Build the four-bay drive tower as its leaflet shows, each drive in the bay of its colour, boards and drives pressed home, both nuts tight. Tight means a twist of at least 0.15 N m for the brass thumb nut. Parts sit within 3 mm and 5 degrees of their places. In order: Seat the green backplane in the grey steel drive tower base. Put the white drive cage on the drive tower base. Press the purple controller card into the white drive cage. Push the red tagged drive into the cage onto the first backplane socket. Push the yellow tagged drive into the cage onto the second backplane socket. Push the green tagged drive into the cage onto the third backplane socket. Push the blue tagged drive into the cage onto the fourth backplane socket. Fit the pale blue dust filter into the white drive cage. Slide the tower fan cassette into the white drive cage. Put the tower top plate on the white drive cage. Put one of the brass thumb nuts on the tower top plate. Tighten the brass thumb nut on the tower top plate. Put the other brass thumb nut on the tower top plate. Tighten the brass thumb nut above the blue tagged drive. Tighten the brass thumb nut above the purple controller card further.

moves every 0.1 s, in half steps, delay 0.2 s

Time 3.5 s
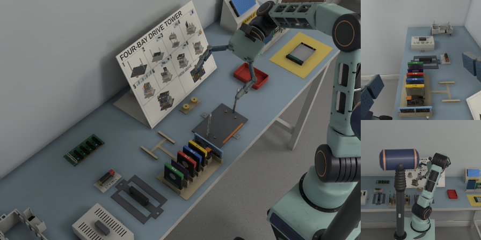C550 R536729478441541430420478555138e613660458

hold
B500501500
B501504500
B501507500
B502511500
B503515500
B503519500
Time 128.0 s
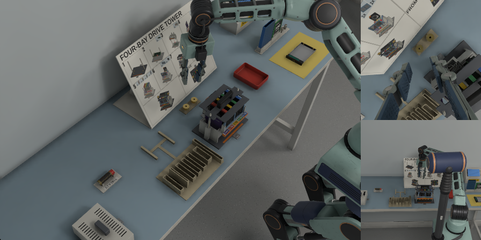C550 R519761517497600504595501531038e611688512

R497588503
R500582503
R499566501
R499544501
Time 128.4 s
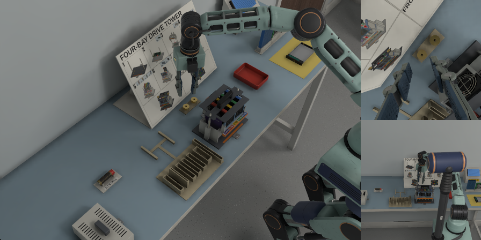C550 R517779519500600500596500527038e604699515

R500522500
hold
hold
hold
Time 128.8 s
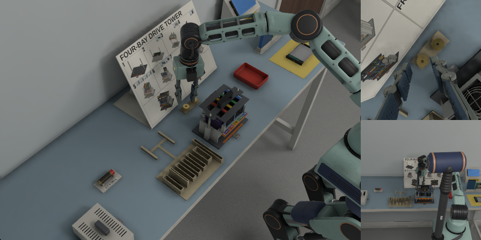C550 R517788519500600500596500527038e604702517

R501516499
R502532496
R501536499
R501532499
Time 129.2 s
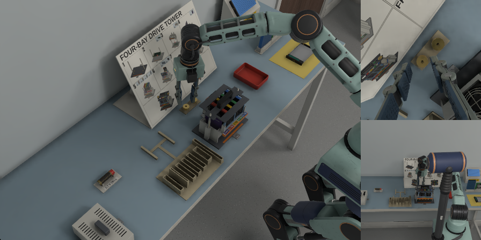C550 R517790519500600500596500527038e604702517

R501528499
R500522500
R499512501
hold
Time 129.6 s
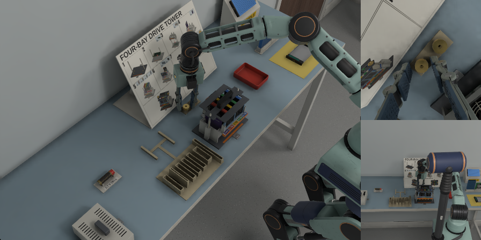C550 R517797518500600500596500527038e603705518

hold
R500500500500500500462
hold
hold
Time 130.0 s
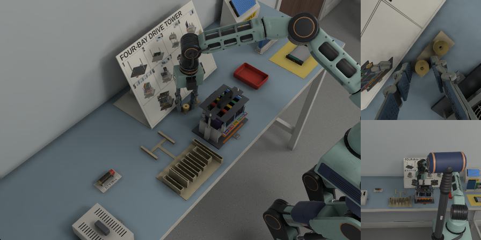C550 R517797518500600500596500527038e603706518

hold
hold
hold
hold
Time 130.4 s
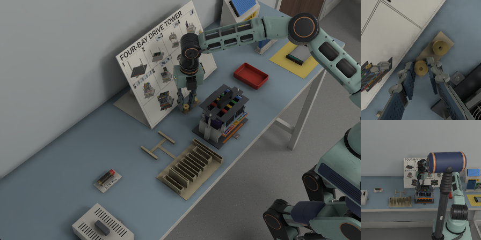C550 R517798519500600500596500527023e603706518

hold
R499480499
R499456499
R499432499
R503416500
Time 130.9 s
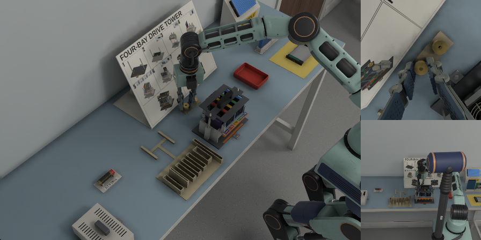C550 R517795518500600500596500527023e603705518

R503402500
R501398499
R500402497499496499500
R500410497499488499500
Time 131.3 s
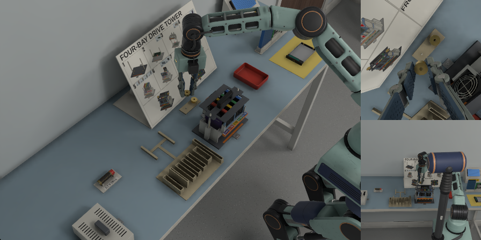C550 R517775518499600500596501527023e605698515

R503434494500478500500
R505460493500468500500
R505480490501462499500
R506492489501454499500
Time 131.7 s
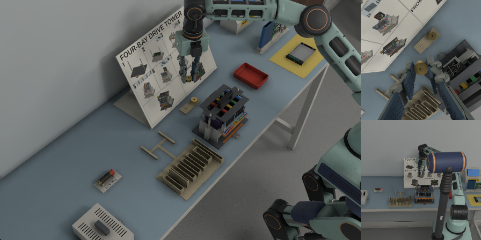C550 R518758517499600500592501538023e606693511

R509500483500438500500
R512500481500420500500
R512500478500408500500
R512500475500402500500
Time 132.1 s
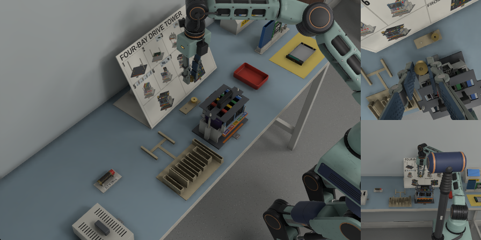C550 R519757514500600500569500573023e607692512

R514502477499400499500
R515502475499400499500
R514500474500400500500
R514500474500398500500
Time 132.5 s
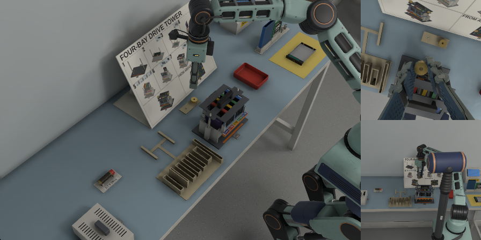C550 R522757509500600500502500600023e610692515

R512500475499400499500e508516517
R512500475499400499500
R514500477500400500500
R514500474500398500500
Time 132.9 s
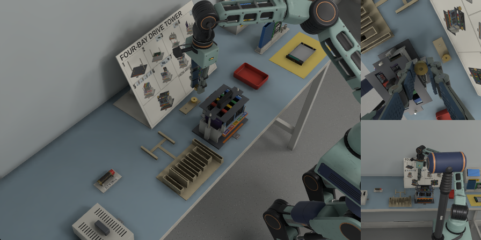C550 R525757504500600500433500574023e612693518

R514500477500400500500
R514502477499400499500
R515500475499400499500
R514500474500400500500
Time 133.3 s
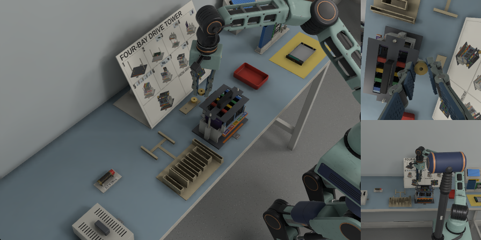C550 R528757498500600500400500507023e613695521

R512500475500400500500e498520513
R512500475499400499500e495524513
R512500475499400499500e495522510
R512500475500398500500e495520507
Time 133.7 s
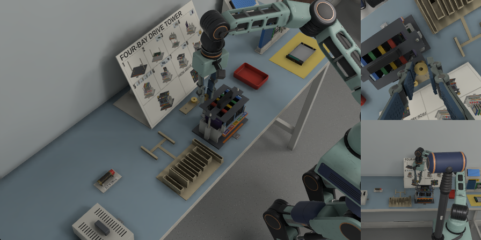C550 R531757493500600500423500436023e613699524

R514500477500402500500e495518507
R512500478500408500500e495518507
R512500481500422500500
R509504483500436500500
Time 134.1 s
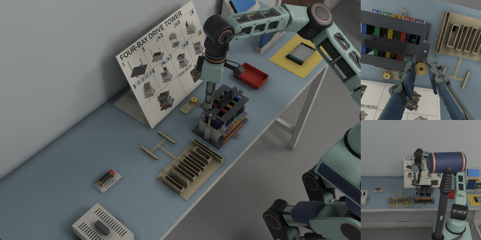C550 R534756488500600500486500401023e612703526

R506516489500456500500
R502526493500472500500
R500518497
R501506499500496500500
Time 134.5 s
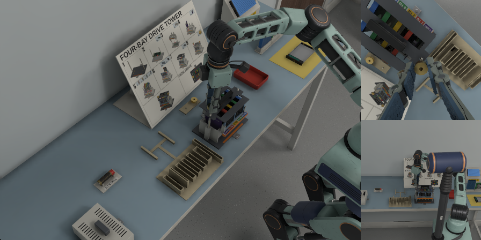C550 R536759485500600500528500404023e612706527

hold
hold
R499512501
R500522503
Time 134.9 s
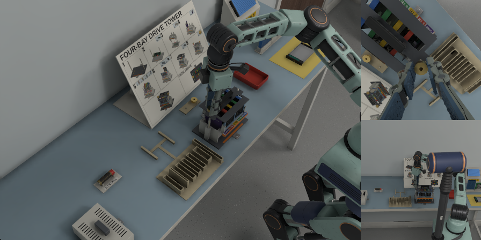C550 R536761484500600500532500405023e611708527

R500522503
R501516501
R501514499
R501518499
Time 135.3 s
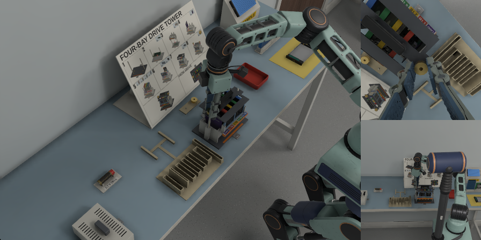C550 R536764485500600500532500405023e611709528

hold
hold
hold
R501512499
R501506499
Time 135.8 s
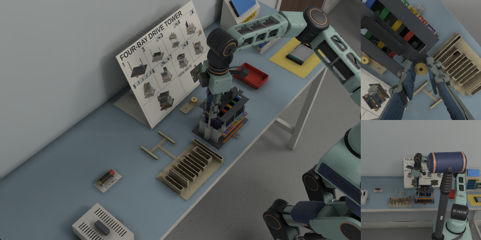C550 R536765485499600500532500405023e612709529

R501500499
R501494499
hold
hold
hold
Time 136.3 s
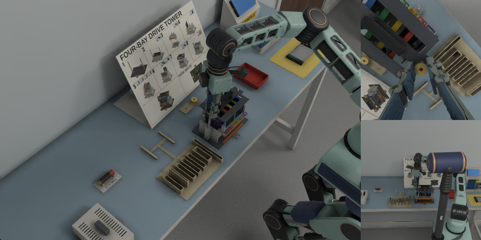C550 R536764485500600500532500405023e612709528

R500500500
R501504499
R501506499
R500508500
R500510500
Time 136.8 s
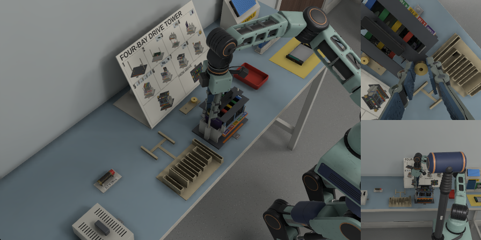C550 R536764484500600500532500405023e612709528

R500510500
R500506500
R500504500
hold
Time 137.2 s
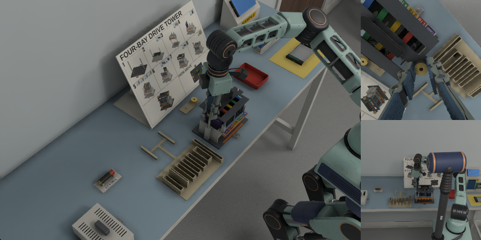C550 R536766484499600500532500405023e612710529

hold
R500504500499550499500e501496499
R500504500499600499500
R500504500500616500500e509476495
R500504503500618500500
R500504503499620499500
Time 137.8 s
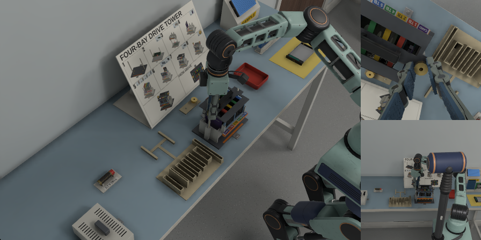C550 R536766484500600500496500400023e612708528

R500504503500618500500e508474490
R500504503500620500500
R501504504500620500500
R501504504501620499500
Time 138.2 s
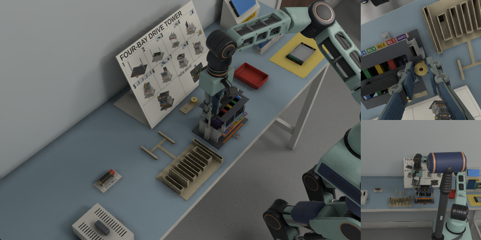C550 R536766484500600500421499439023e614702526

R501504504500620497500
R503504506499620499500e509468483
R504504504501620499500
R504504504501618499500
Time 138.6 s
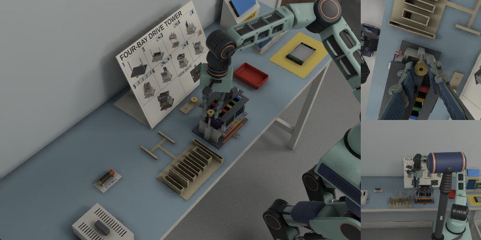C550 R536766484500600499403500523023e616694522

R504504504500618497500
R504504504500620497500e504470475
R506504503500618497500
R504504502500618497500
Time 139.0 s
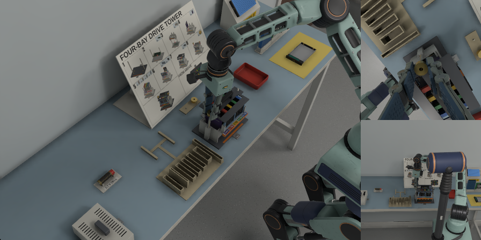C550 R536766484499600499457501590023e618686517

R504502502500620497500
R504502502500620497500
R504502502500620497500
R503502500500620497500
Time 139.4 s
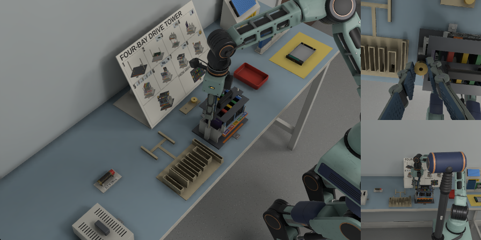C550 R536766484499600499542501591023e619679511

R503502500500618497500
R503502500499618499500
R501502499499620499500e500486476
R501502499500618497500e498496489
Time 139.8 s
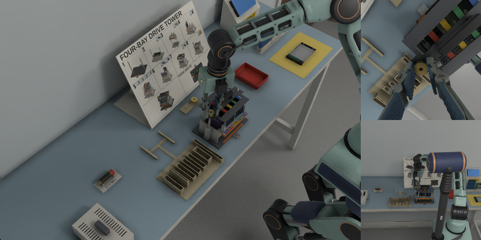C550 R536767485499600500597501524023e620674503

R500502500499616499500
R500502500499616499500
R500502500500610500500
R500502500501570499500
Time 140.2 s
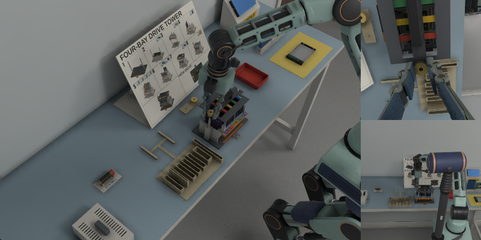C550 R536767485500600499580500440023e620671498

hold
R499502501500504500500
hold
R499502501500498500512
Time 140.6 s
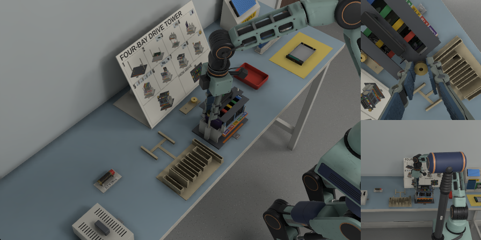C550 R537767484500600500538500408023e620669493

hold
hold
hold
R500498500500492500500
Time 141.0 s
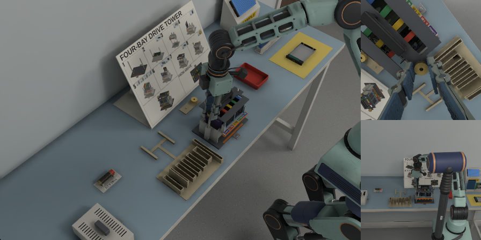C550 R536767485500600500539500408030e620669493

R499500499500454500500
R499500499500412500500
R500500500500394500500
R500500500500392500500e501518537
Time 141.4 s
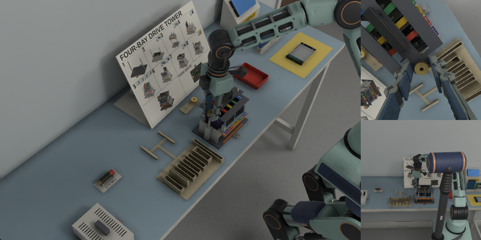C550 R536767484500600500552500414035e620669495

R500500500500388500500
R499500501500388500500
R500500500501390501500
R500500500500388500500
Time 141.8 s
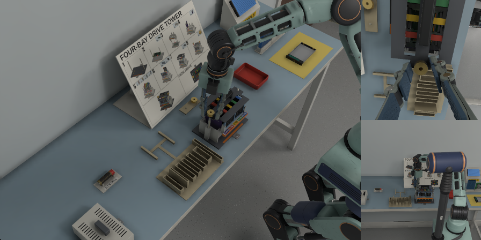C550 R536767484500600500598500479035e619673502

R501500499500388500500
R500500500500390500500e498530537
R501500501500390500500
R500500503500392500500
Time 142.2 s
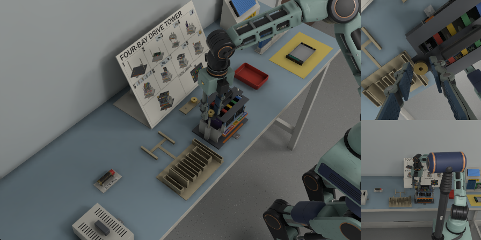C550 R536767484500600500581500559035e619678508

R500500500500390500500
R501500499500390500500
R501500499500388500500
R500500500500388500500
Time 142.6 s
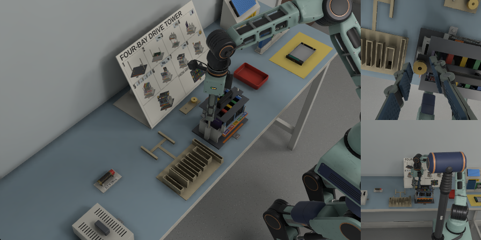C550 R536766485500600500511500599035e618685516

R500500500500390500500e492538527
R500500500500390500500
R500500500500388500500
R500500500500390500500
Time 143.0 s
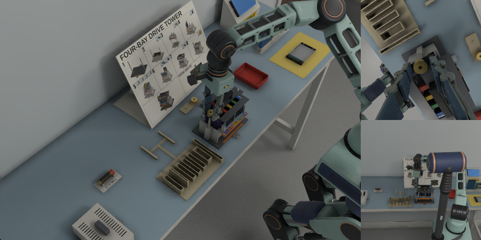C550 R536766485500600500434500575035e617692521

R500500500500390500500
R500500500500392500500
R500500500500388500500e488536514
R500500500500390500500
